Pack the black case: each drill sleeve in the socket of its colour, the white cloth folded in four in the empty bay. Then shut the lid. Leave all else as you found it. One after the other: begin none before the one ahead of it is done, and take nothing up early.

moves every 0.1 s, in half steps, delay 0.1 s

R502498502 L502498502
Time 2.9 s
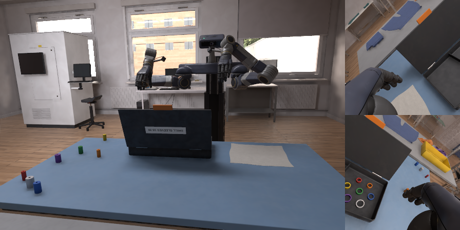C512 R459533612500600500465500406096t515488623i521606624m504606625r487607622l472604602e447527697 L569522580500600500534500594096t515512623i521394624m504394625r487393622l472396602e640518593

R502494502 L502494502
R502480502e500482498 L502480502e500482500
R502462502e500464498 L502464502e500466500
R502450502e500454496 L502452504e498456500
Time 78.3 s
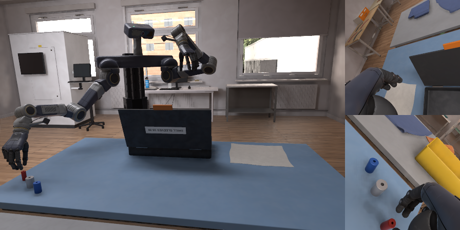C512 R335600480500600500504500400025t515527624i524567625m507567625r490540566l478539560e358562577 L518506568500600500459500591096t515512623i521394624m504394625r487393622l472396602e559502627

hold
hold
hold
R502516504
R504536504498500500500t500504500i500496500m500496500
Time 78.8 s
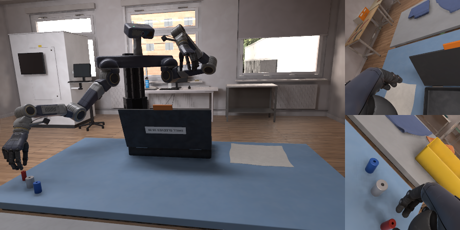C512 R335600480500600500504500400025t515527624i524567625m507567625r490540566l478539560e358562577 L518506568500600500459500591096t515512623i521394624m504394625r487393622l472396602e559502626

R504544504t500505500i500495500m500495500
R502538502t500505500i500495500m500495500
R500522502t500504500i500495500m500495500
Rt500504500i500495500m500495500
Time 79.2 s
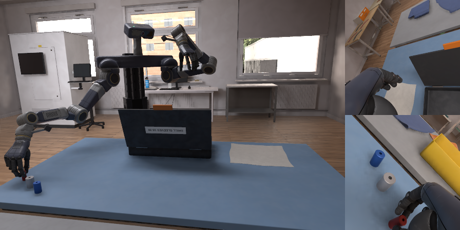C512 R336609480500600500504500400016t515532624i524562625m507562625r490540566l478539560e360565578 L518507568500600500459500591096t515512623i521394624m504394625r487393622l472396602e559502626

Rt500499500i500495500m500497500
Ri500494500m500500499
Rt500505499i500499500m500497499
Rt501512497i499498499m499496498r500500498l501500498
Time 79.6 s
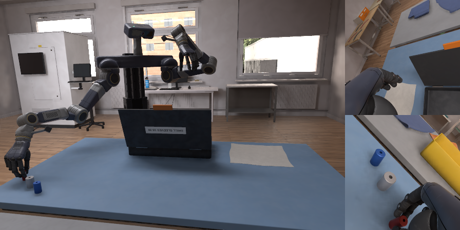C512 R336609480500600500504500400014t515530625i524557626m507560625r490540566l478539560e360565578 L518506568500600500459500591096t515512623i521394624m504394625r487393622l472396602e559502626

Rt501513497m499495498r500500497
R502494504t501510497i499497498l501501497
R502474504i499495498m500493498r500500497l501500497
R500452502r500500497l501500497
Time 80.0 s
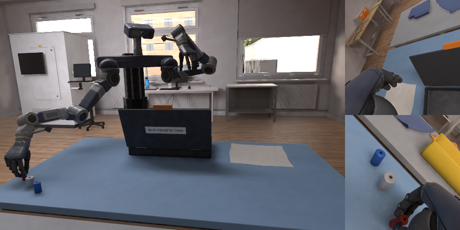C512 R336609480500600500504500400011t515534624i523558625m506560626r490540563l479539557e360565578 L518507568500600500459500591096t515512623i521394624m504394625r487393622l472396602e559502626

R502432504r500500497l500500498
R509426509500496500500r500500497l500500498e484486499
R526440524500488500500e487498511
R542462539500482500500t500511497m500494497r500501497l500501498
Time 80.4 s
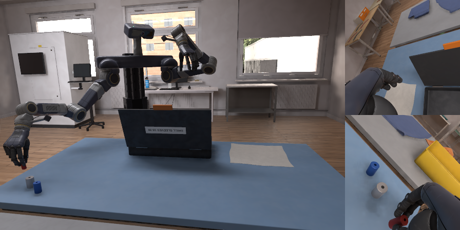C512 R337595481499600499506500400011t516533624i523558625m506559626r490540560l479539554e358563578 L518507568500600500459500591096t515512623i521394624m504394625r487393622l472396602e559502626

R559482554500476500500l500501498
R572494568502468498500t500512497m500493497
R581498575502464498500t500514496i499494498r499501499l500501499
R583500577500464500500m499492496l500501499
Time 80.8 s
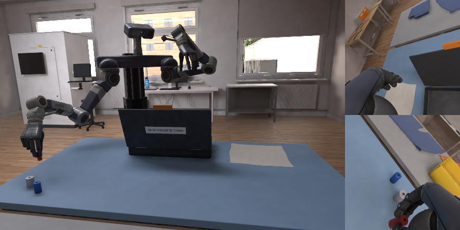C512 R351592493500600500526500403010t516533624i523558625m506559626r490541557l479540552e359570585 L518507568500600500459500591096t515512623i521394624m504394625r487393622l472396602e559502626

R583500577500462500500
R583500579502462498500r500501499l500501499e518532539
R585500579502462498500
R585500577502462500500
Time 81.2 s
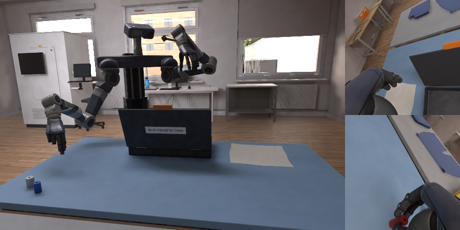C512 R369592510500600499551499414010t515534624i524557625m506559625r490542556l478542551e364578595 L518507568500600500459500591096t515512623i521394624m504394625r487393622l472396602e559502626

R585500577502462500500
R583500579502462500500
R583500579502462498500
R585500577502464498500
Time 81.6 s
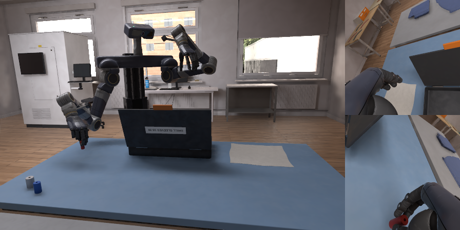C512 R387592526499600499573500431010t515534624i524557625m506559625r490542556l478542551e371585602 L518507568500600500459500591096t515512623i521394624m504394625r487393622l472396602e559502626

R585500575500464498500t499513496i499495498r500501500e530516530
R587500575500464500500
R590500569502472500500
R596500558502482498500
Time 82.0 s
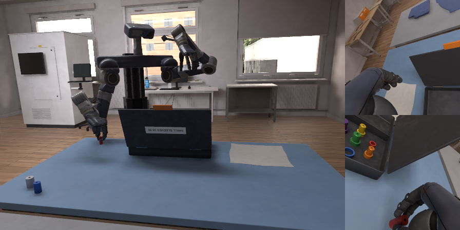C512 R405592542499600499588500452010t515534624i523557625m506559625r490543556l478542551e379589609 L518506568500600500459500591096t515512623i521394624m504394625r487393622l472396602e559502626

R601498546
R606498536500502500500
R610500521500514500500
R609500511500524498500
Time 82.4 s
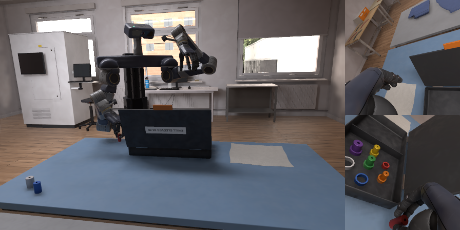C512 R428592551499600500589500455010t515534624i523557625m506559625r490543556l478542551e387591613 L518507568500600500459500591096t515512623i521394624m504394625r487393622l472396602e559502626

R608498503500530498500
R610498497500534498500e493490444
R610498493500536500500
R608500493498536500500
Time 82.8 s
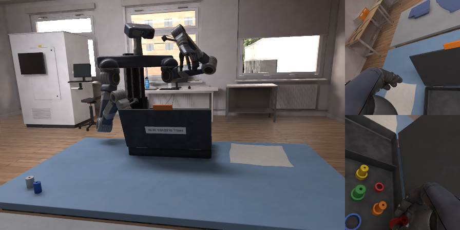C512 R452592551499600501577501436010t515534624i523557625m506559625r490543556l478542551e388591608 L518507568500600500459500591096t515512623i521394624m504394625r487393622l472396602e559502626

R602498494498534498500
R590500495498530498500
R564514496498522498500
R540532498500514498500
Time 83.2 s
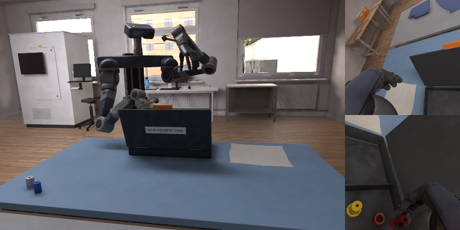C512 R473592549499600500560500420010t515534624i523557625m506559625r490543556l478542551e394586589 L518507568500600500459500591096t515512623i521394624m504394625r487393622l472396602e559502626

R518542499
R504542500
R496526502
hold
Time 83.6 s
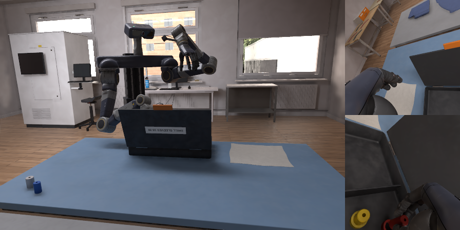C512 R477601549500600500556500417010t515534624i523557625m506559625r490543556l478542551e396587591 L518507568500600500459500591096t515512623i521394624m504394625r487393622l472396602e559502626

R498500500
hold
hold
R498506498
R498512498
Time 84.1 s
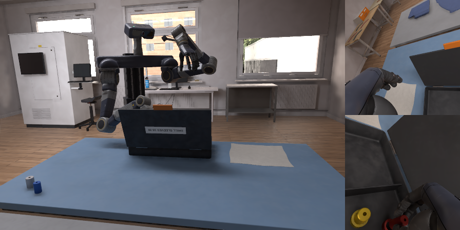C512 R477601549500600500556500417010t515534624i523557625m506559625r490543556l478542551e396587593 L518507568500600500459500591096t515512623i521394624m504394625r487393622l472396602e559502626

R498514500
R498510500t498513496i499496499m500491496
R500510500
R500510502
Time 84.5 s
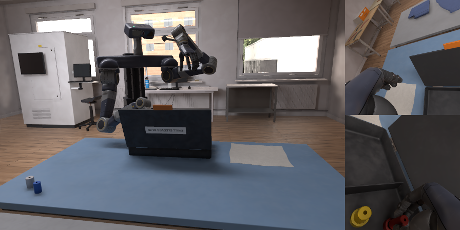C512 R477604548500600500556500417010t515534624i523557625m506559625r490543556l478542551e396588594 L518507568500600500459500591096t515512623i521394624m504394625r487393622l472396602e559502626

R498512502
R498516500e494500504
R498512500
R498508500
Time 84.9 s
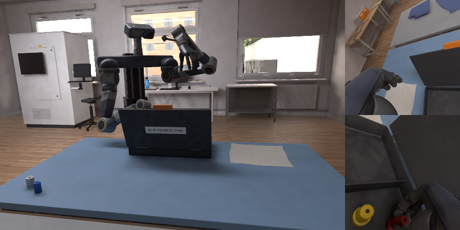C512 R477607549500600500556500417010t514533624i523557625m506559626r490543556l478542551e395588596 L518507568500600500459500591096t515512623i521394624m504394625r487393622l472396602e559502626

hold
R498502500
hold
hold
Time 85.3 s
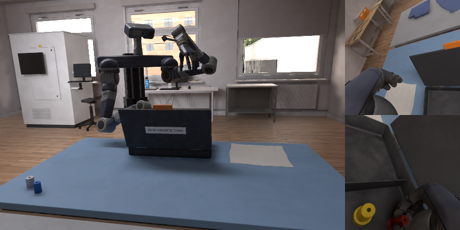C512 R477608549500600500556500417010t514533624i523557625m506559625r490543556l478542551e395588597 L518507568500600500459500591096t515512623i521394624m504394625r487393622l472396602e559502626

R498500500
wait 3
Rt500511497m500492497
Rt500505499i500499500m500497499
Rt500499500i500501500m500501500
Rt500498500i500502500m500502500
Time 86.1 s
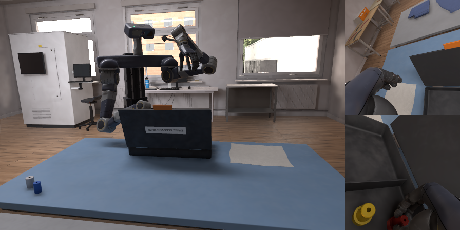C512 R477608549500600500556500417011t514533625i523557625m506559626r490543556l478542551e395588596 L518507568500600500459500591096t515512623i521394624m504394625r487393622l472396602e559502626

Rt500497500i500503500m500503500
Ri500503500m500503500
hold
hold
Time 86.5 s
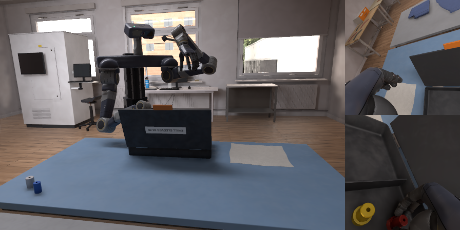C512 R477608548500600500556500417018t514529625i523561625m506562626r490543556l478542551e395588597 L518507568500600500459500591096t515512623i521394624m504394625r487393622l472396602e559502626

R500496502i500502500r500499502l500499501
R500482502t501501500r500500504l501497503
R498462502r500499504l500499504
R490446503r500497504l500499503
R480438503500498500500t500499500i500502500m500502500r500498504l500500502
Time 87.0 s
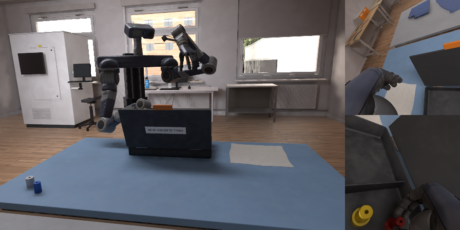C512 R477604549500600500556500417019t515530625i523563625m506563626r490543559l478540554e395588594 L518507568500600500459500591096t515512623i521394624m504394625r487393622l472396602e559502626

R460452506500492500500t500491500i500510500m500510500r500499505l500500502
R438474508500486500500l501500502
R417490511500482500500r500500502
R399496514500478500500r500500501l500500502
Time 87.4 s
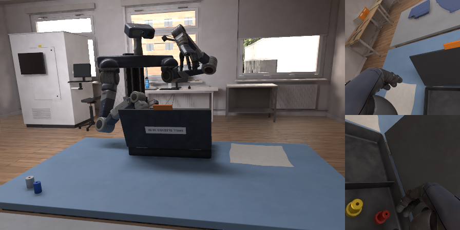C512 R469595549500600500561500421032t515524625i524570625m506571626r490540565l478540556e393588595 L518507568500600500459500591096t515512623i521394624m504394625r487393622l472396602e559502626

R393500517500476502500l500500502
R391500517500476502500
R391500515500476502500
R391500513500476502500
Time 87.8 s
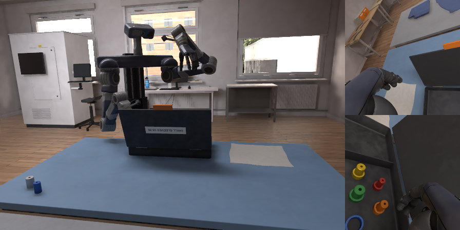C512 R446594553500600499573499432037t515521625i524573625m506573626r490540566l478540559e393592618 L518506568500600500459500591096t515512623i521394624m504394625r487393622l472396602e559502626

R390502509502478502500l501499501
R388502503502482502500
R391502487
R394500470500502500500
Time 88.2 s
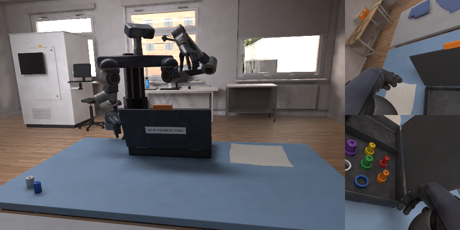C512 R423594554500600499583499444037t515521625i524573625m506573626r490540566l479539560e398593624 L518507568500600500459500591096t515512623i521394624m504394625r487393622l472396602e559502626

R403500450502514500500e441494459
R416500433502524502500e433488458
R429500424500532502500e443486457
R441498419500536500500
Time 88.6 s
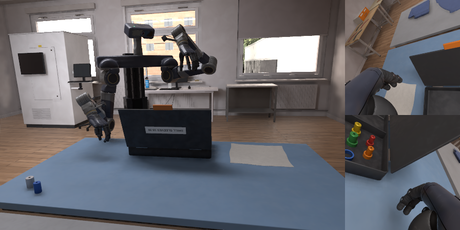C512 R402594544500600500578500438037t515521625i524573625m506573626r490540566l479539560e387591616 L518506568500600500459500591096t515512623i521394624m504394625r487393622l472396602e559502626

R447498417500538500500
R449498417498540502500
R451500417498540502500
R451500417498538500500
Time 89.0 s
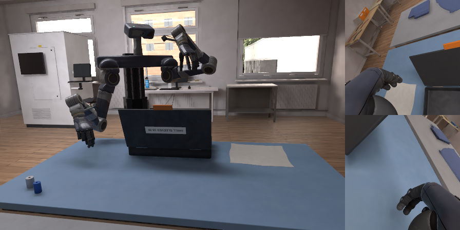C512 R389594526500600501558500418037t515521625i524573625m506573626r490540566l479539560e377588606 L518507568500600500459500591096t515512623i521394624m504394625r487393622l472396602e559502626

R449498417498538500500
R449498417498538500500
R451498417498538500500e477472455
R451498419498540502500e479468453
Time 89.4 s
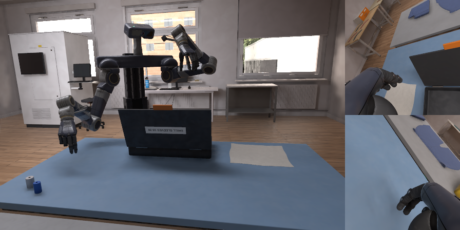C512 R378594508500600501533500405037t515521625i524573625m506573626r490540566l479539560e372583596 L518507568500600500459500591096t515512623i521394624m504394625r487393622l472396602e559502626

R451500419498540502500
R451500417498538500500
R451498417498538500500
R451498417498538502500
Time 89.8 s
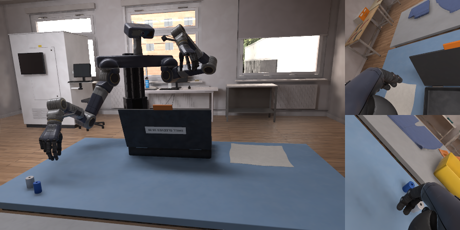C512 R366594489501600501504501400037t515521625i524573625m506573626r490540566l479539560e368575585 L518507568500600500459500591096t515512623i521394624m504394625r487393622l472396602e559502627

R453498419498538502500
R455498421498536502500
R464502436498530502500
R475508455498522502500
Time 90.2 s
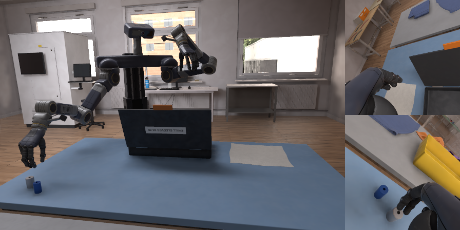C512 R355594471501600501477501403037t515521625i524573625m506573626r490540566l479539560e368564571 L518507568500600500459500591096t515512623i521394624m504394625r487393622l472396602e559502627

R486520475496514502500
R497530490
R502524500
R502508504500500500500
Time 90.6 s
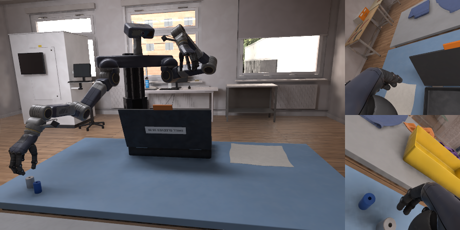C512 R351599465500600500466500406037t515521625i524573625m506573626r490540566l479539560e369559566 L518507568500600500459500591096t515512623i521394624m504394625r487393622l472396602e559502627

R502500504
hold
hold
hold
R502516504
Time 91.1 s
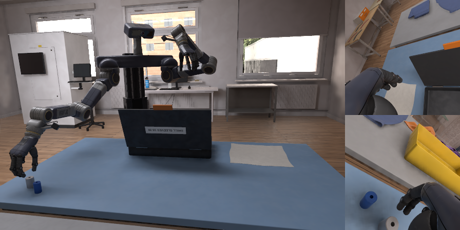C512 R351600465500600500466500406037t515521625i524573625m506573626r490540566l479539560e370559566 L518506568500600500459500591096t515512623i521394624m504394625r487393622l472396602e559502627

R504534506498498500500t500505500i500496500m500495500
R504542506t500506500i500495500m500494500
R502536504t500506500i500495500m500494500
R500522502t500505500i500495500m500494500
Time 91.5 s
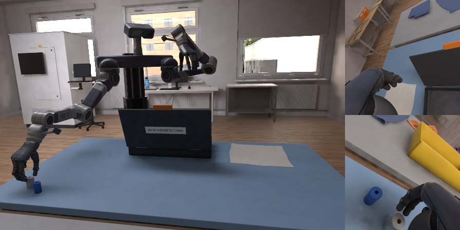C512 R352606465500600499467499406030t515525625i524570625m506569626r490540566l479539560e370561568 L518507568500600500459500591096t515512623i521394624m504394625r487393622l472396602e559502627

R500506502t500501500i500495500m500494500
Ri500495500m500499499
Rt501506498i500499499m500497498
Rt501514496i499497498m500495497r500500498l500500498
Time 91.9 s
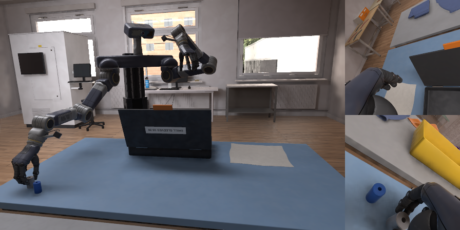C512 R352609465500600499467499406025t515525625i524565626m506565626r490540566l479539560e371562568 L518506568500600500459500591096t515512623i521394624m504394625r487393622l472396602e559502627

Rt502519495i499495498m500492497r500500497l500500497
Rt501514497m500493498l501500497
R500494504r500500497l501501497
R500476504r500500497
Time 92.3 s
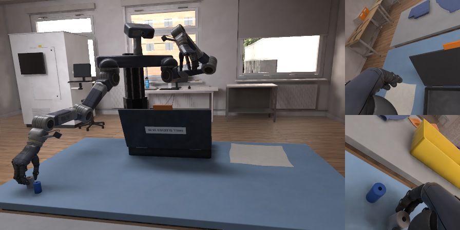C512 R352609465500600499467499406023t515528624i524566625m506566625r490540563l479539557e371562568 L518507568500600500459500591096t515512623i521394624m504394625r487393622l472396602e559502627

R502454502l500500498
R502432502t501514496m500492497r500500497l500500498e486484493
R505426510500498500500l500500498
R515436523500490500500t501516495i499493498r500501497l500501498
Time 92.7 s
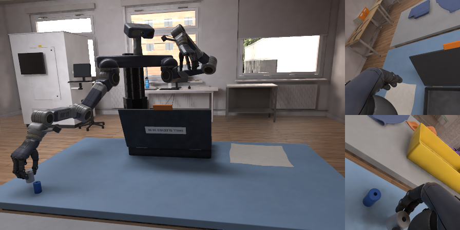C512 R352601465500600499467499406023t515528625i524566625m506566626r490540560l479540554e369561568 L518507568500600500459500591096t515512623i521394624m504394625r487393622l472396602e559502626

R526456538500482500500t501518495i499492498m500490496l500501498
R537480554502474500500
R546492563502468500500r499501499l500501499
R550498571500464500500
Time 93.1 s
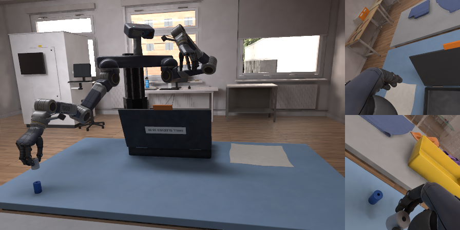C512 R357592472500600499478499402023t515528624i524566625m507566626r491541557l479541552e367565572 L518506568500600500459500591096t515512623i521394624m504394625r487393622l472396602e559502626

R553498575500462500500
R555500577502462498500r500501499
R555500575502462498500
R555500575502462500500e505528544
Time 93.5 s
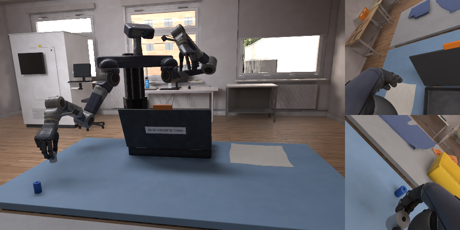C512 R368591488500600499505499400023t515528624i524566625m507565626r490542557l478541551e368574583 L518506568500600500459500591096t515512623i521394624m504394625r487393622l472396602e559502626

R552500571502466500500e504524540
R531498546500478500500
R511498517
R502500502502498498500
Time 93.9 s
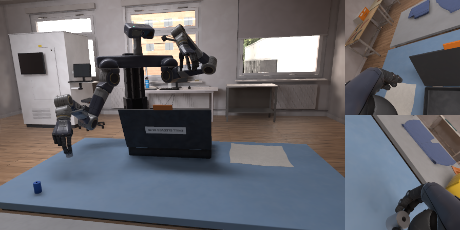C512 R378591501499600499528499404023t515528624i524566625m507565626r490542556l478541551e370580592 L518507568500600500459500591096t515512623i521394624m504394625r487393622l472396602e559502626

hold
hold
R522498535500486500500
R544498565500470500500
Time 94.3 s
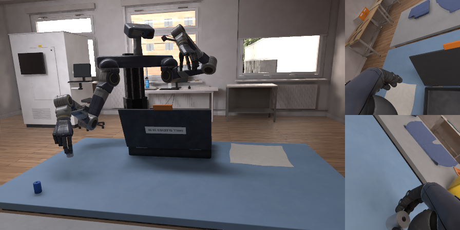C512 R378592501500600500529500404023t515528624i524566625m507566626r490542556l478541551e370580591 L518507568500600500459500591096t515512623i521394624m504394625r487393622l472396602e559502626

R553498577500464500500
R553498577502462500500
R555498575502462500500
R555498575500462500500
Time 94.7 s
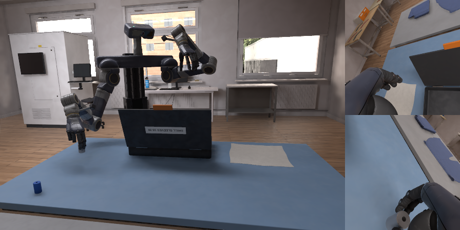C512 R388592515500600500551500414023t515528624i524566625m507566626r490542556l478541551e373584599 L518506568500600500459500591096t515512623i521394624m504394625r487393622l472396602e559502626

R553500575500462500500
R553500575502462500500
R557498577502464500500
R559498579502464500500
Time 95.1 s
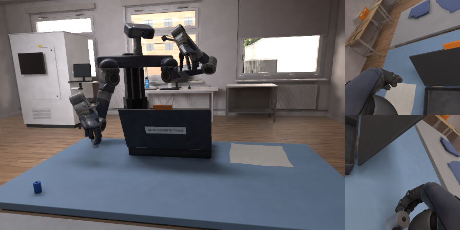C512 R400592531500600500573500432023t515528624i524566625m507566626r490542556l478541551e379588606 L518507568500600500459500591096t515512623i521394624m504394625r487393622l472396602e559502626

R565498580502468498500
R571498578500476498500
R577500575500486500500
R582500571
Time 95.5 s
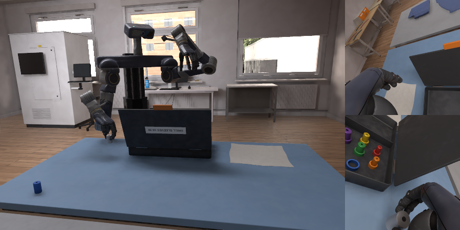C512 R414592548500600500587500450023t515528624i524566625m507566626r490542556l478541551e387591614 L518507568500600500459500591096t515512623i521394624m504394625r487393622l472396602e559502626

R586498565502506500500
R590498559502516500500
R591498555500522500500e551494573
R591498553500526498500e543488574
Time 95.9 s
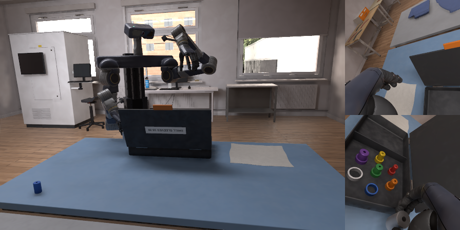C512 R433592561500600501585501447023t515528624i524566625m507566626r490542556l478541551e399593626 L518507568500600500459500591096t515512623i521394624m504394625r487393622l472396602e559502626

R591498553500530498500e522488561
R589498553500528500500e498494536
R581498545498526500500e488500507
R568504538498522500500e487504489
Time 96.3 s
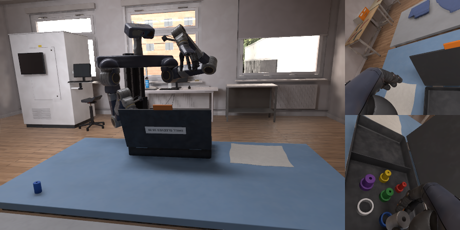C512 R454592573500600501572501431023t515528624i524566625m507566626r490542556l478541551e405590639 L518507568500600500459500591096t515512623i521394624m504394625r487393622l472396602e559502626

R548518527500516498500e492502502
R529532518502510498500e496494530
R515540511
R502540504
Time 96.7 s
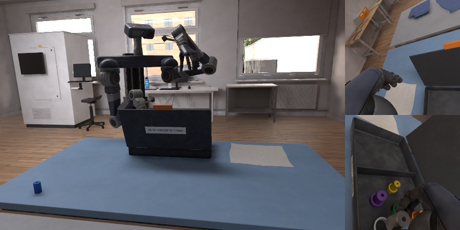C512 R465596579500600501563500422023t515528624i524566625m507566626r490542556l478541551e403590641 L518507568500600500459500591096t515512623i521394624m504394625r487393622l472396602e559502626

R496526502
hold
hold
R498498500498502500500
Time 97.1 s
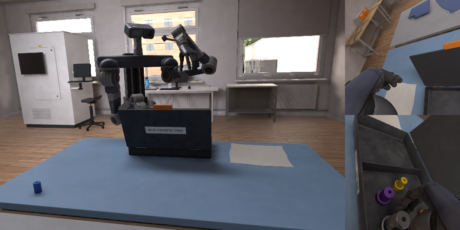C512 R466601579500600501563500422023t515528624i524566625m507566626r490542556l478541551e402588648 L518507568500600500459500591096t515512623i521394624m504394625r487393622l472396602e559502626

hold
Rt502517495i499492498m499490496r500501499
hold
hold
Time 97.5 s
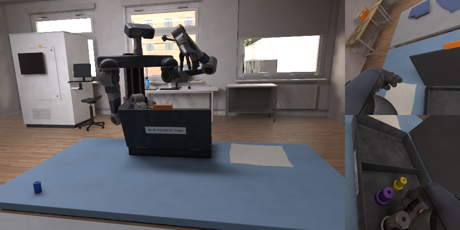C512 R466601579500600500562500422023t515528624i524565625m507565626r490542556l478541551e402588648 L518507568500600500459500591096t515512623i521394624m504394625r487393622l472396602e559502626

R496500500
hold
hold
hold
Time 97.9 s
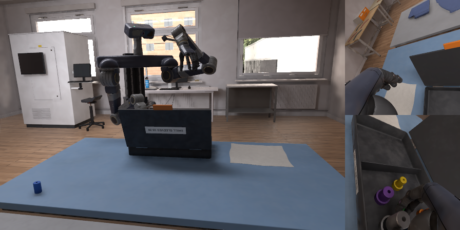C512 R466602579500600500562500422023t515528624i524565625m506565625r490543556l478541551e402588649 L518507568500600500459500591096t515512623i521394624m504394625r487393622l472396602e559502626

R498504500
R496510500
R496512502
R498510502
R498510502
